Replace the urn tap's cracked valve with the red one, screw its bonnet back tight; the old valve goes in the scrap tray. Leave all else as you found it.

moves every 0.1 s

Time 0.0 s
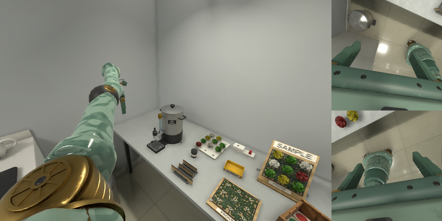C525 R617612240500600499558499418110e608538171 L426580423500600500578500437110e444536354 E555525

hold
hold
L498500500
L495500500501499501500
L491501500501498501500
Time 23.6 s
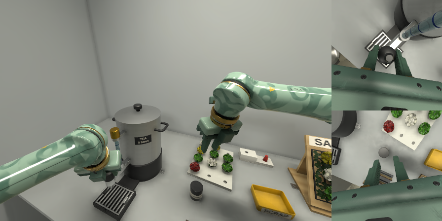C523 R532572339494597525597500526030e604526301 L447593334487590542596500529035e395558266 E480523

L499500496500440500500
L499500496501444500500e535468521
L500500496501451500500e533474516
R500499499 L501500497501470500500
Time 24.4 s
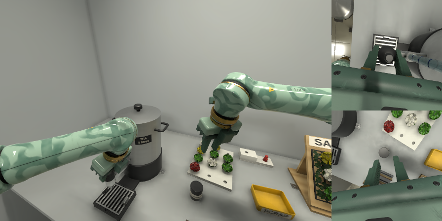C523 R532573339493597525597500526030e604527302 L446594333462590521547500588036e411544276 E480523

L500499499500504500500
L500499500500520500500
L501500500500537500500
L502501500500550500500
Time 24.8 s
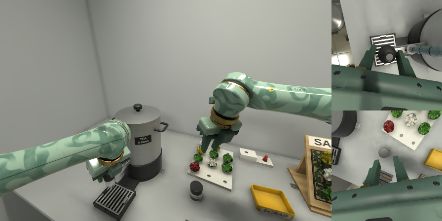C523 R532572339493597525597500526030e604527302 L447594333472590533576500565046e405548274 E480523

L503500500500558500500
L503500500500561500500
L502500500500562500500e476536476
L503500500500562500500
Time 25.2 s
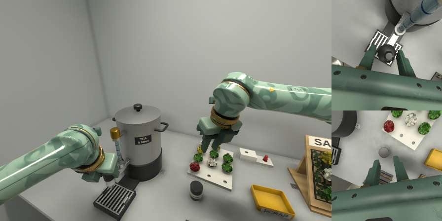C523 R532572339493597525597500526030e604526302 L448593333507590543599500483046e393563264 E480523

L503500499500561500500
L503500498500562500500
L502500497500562499500
L502500498500562499500
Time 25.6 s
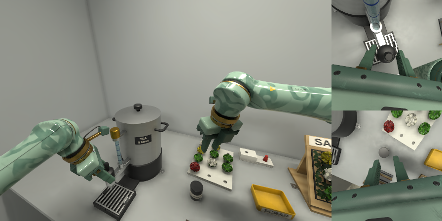C523 R532572339493597525597500526030e604527302 L448594333538590521549499413046e392568262 E480523

L502499498501561500500e525495520
L502499498501556500500
L501499497501547500478
L500499498500528501500
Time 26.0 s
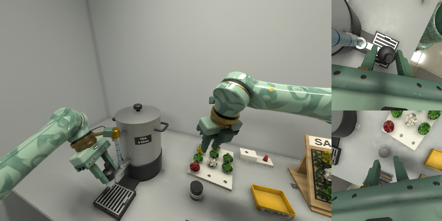C523 R532572339493597525597500526030e604526301 L449594332543590490476500403035e403565270 E480523

L500499499500508501500
L500499500501483501500
L500499501500462501500
L499499501500447501500
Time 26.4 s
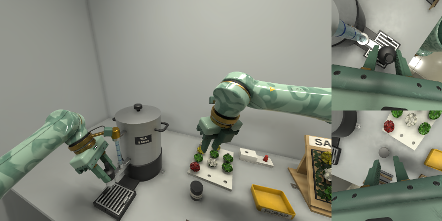C523 R532572339493597525597500526030e604527302 L449594333544590504508500400035e400566268 E480523

L499499501500440501500e473512476
L498500500500439501500
L498500500500439500500
L497500499500438500500
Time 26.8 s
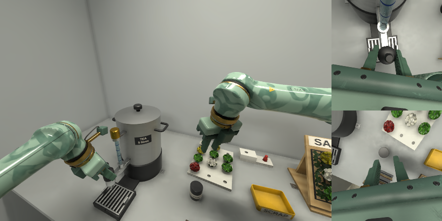C523 R532572339493597525597500526030e604527302 L448594334525590536582500443035e391568261 E480523

L497500498500438500500e502484508
L497500498500438500500
L497499497500439500500
L498499497500438500500
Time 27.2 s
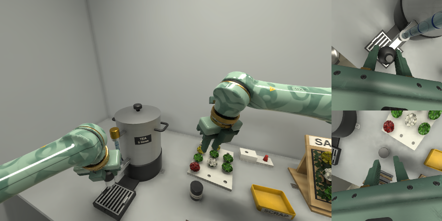C523 R532572339493597525597500526030e604526301 L447593334488590542596500528035e395558266 E480523

L498499497501439500500
L498499497501443501500
L499498497501452501500
L500498497501470501500e521484509
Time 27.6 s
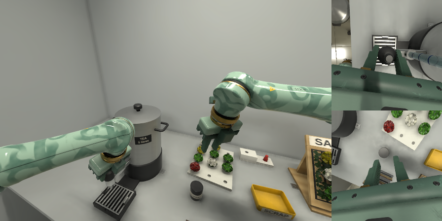C523 R532572339493597525597500525030e604526301 L446593333463590522551500586035e408544275 E480523

L500498498
hold
hold
L500499499500500500500
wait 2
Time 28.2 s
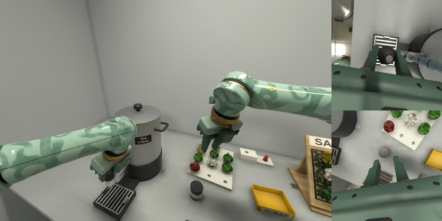C523 R532572339493597525597500526030e604526301 L446593333462590520547500588035e410543276 E480523

hold
L501499499500500500511
L501499499501504501500
L501499500501519501500
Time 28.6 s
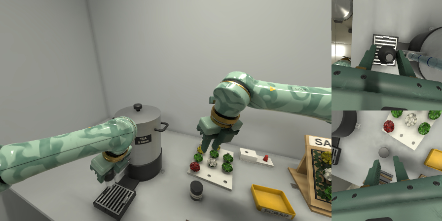C523 R532572339493597525597500526030e604526301 L446593333462590522549500587046e410543276 E480523

L501500500500537500500
L501501500499551499500
L502501500499558500500
L503500500500561500500
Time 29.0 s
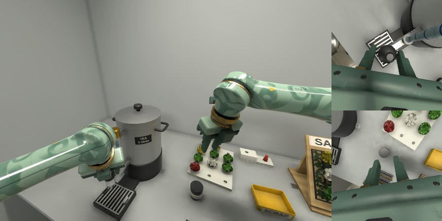C523 R532572339493597525597500526030e604527301 L447593333488590542596500527046e398555269 E480523

L504500500500562500500e477536476
L503500499500562500500e485530480
L503500499500561500500
L503500498500561500500
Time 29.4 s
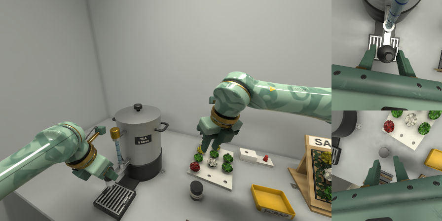C523 R532572339493597525597500526030e604527302 L448593333525590535582500443046e391567261 E480523

L503500498500562500500
L502499498500562499500e517501513
L502499497501561499500
L502499497501556500500
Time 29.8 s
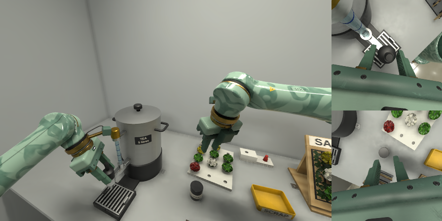C523 R532572339493597525597500526030e604526301 L449593332544590507518499402046e397568266 E480523

L501499498501547500478
L500499498500529500500
L500499499500508501500
R500499499 L500500500501482501500
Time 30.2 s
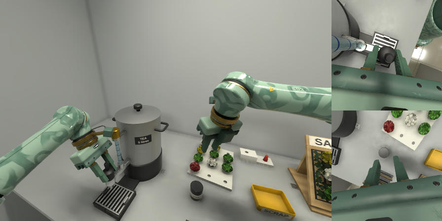C523 R532572339493597525597500526030e604526302 L449593332543590490476500403035e405563271 E480523

L500500501500461501500
L499500501500448501500e472516478
L499500501500442501500
L498500501500439500500
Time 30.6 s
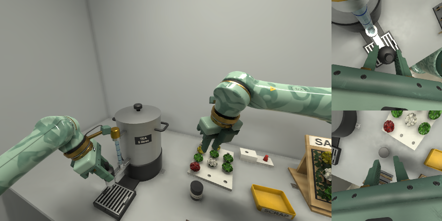C523 R532572339493597525597500526030e604526301 L449593333538590522550500413035e394568263 E480523

L498500500500438500500
L497500499500439500500e494490499
L497500499500439500500
L497500498500438500500
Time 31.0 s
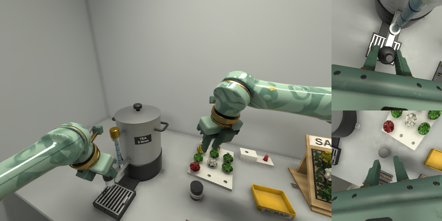C523 R532572339493597525597500526030e604526301 L447593334507590544599500484035e391564262 E480523

L497500498500438500500
L497500497500439500500
L498499497500439500500
L498499497500443500500
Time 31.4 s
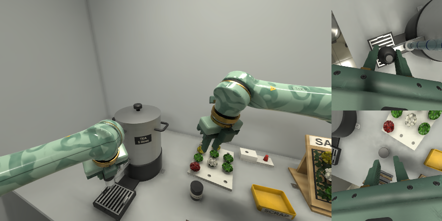C523 R532572339493597525597500525030e604526301 L446593333471590532575500566035e402550271 E480523

L499499497501452500500e533472516
L499499498501471501500
L500499499501488501500
L500499499
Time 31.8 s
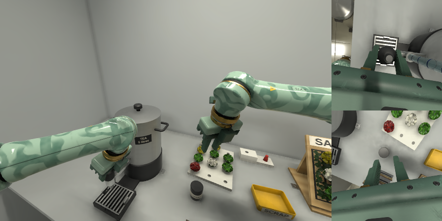C523 R532572339493597525597500526030e604526301 L446593333462590520547500588035e411542276 E480523

hold
L500499499501500500511
hold
L500499499500504500500
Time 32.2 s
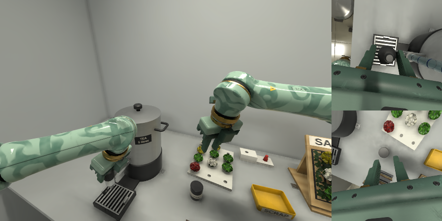C523 R532572339493597525597500526030e604526301 L446593333462590521547500588046e410542276 E480523

L501499500500520501500
L502500501500538500500
L502500501500551500500e467537482
L502501500500558500500
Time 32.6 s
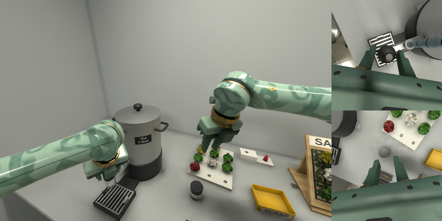C523 R532572339493597525597500526030e604526301 L447593333479590538588500548046e402551272 E480523

L502501500500561500500
L503500499500561500500
L503499499500561500500
L503500499500562500500
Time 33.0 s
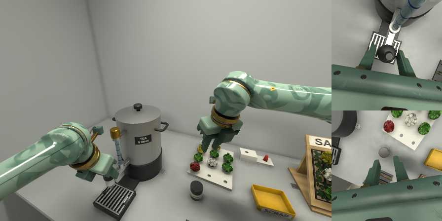C523 R532572339493597525597500526030e604526301 L448593333516590540593500462046e391564262 E480523

L503500499500562500500
L503500498500562500500e510510504
L503499497500562500500
L502499497500561499500
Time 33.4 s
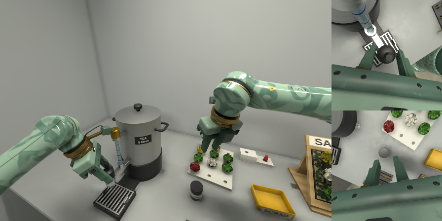C523 R532572339493597525597500526030e604526301 L449593332542590512528499404046e395568263 E480523

L501499498501555499500
L501499498501547500478
L501499498501529501500
L500499499500508501500
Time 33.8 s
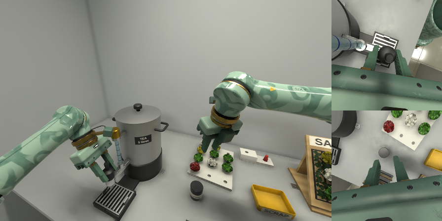C523 R532572339493597525597500526030e604526301 L449593332543590488473500404035e404563271 E480523

L500499500500482501500
L500499501500461501500
L499499501500448501500e472516477
L499499501500441501500
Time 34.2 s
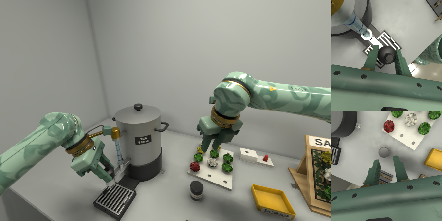C523 R532572339493597525597500526030e604526301 L449593333542590513530500405035e397567266 E480523

L498499501500439500500
L498499500500439500500
L497499500500439500500e494489499
L497499499500438500500
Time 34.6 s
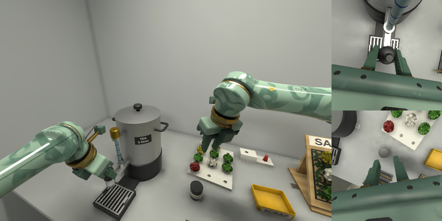C523 R532572339493597525597500526030e604526301 L448593334516590541593500463035e391566261 E480523

L497499498500438500500
L497499498500438500500
L497499497500438500500
L497499497500439500500
